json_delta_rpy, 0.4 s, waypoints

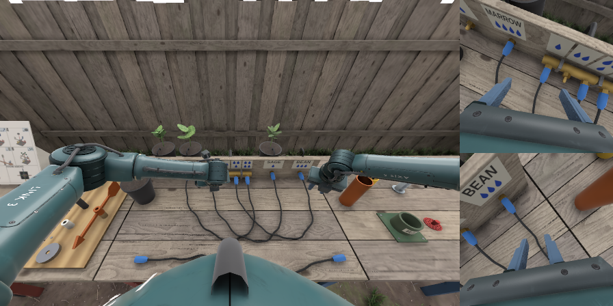R 479 -346 96, 26 -12 -96, -42 -91 0, 33. L 511 79 97, 50 20 -84, 23 -97 -9, 96. Base. Head 0 41. Camera 113 0 608, 75 0 -66, 0 -100 0

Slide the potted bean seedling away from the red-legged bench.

{"right": {"position": {"x": -108.3, "y": -9.4, "z": -0.5}, "rotation": {"roll": -0.2, "pitch": 0.4, "yaw": -27.7}}, "left": {"position": {"x": -28.8, "y": 122.7, "z": 1.3}, "rotation": {"roll": 4.9, "pitch": -16.1, "yaw": 12.8}, "grip": 1.00}, "base": {"forward": -0.1, "left": 0.0, "turn_left": 0.0}}
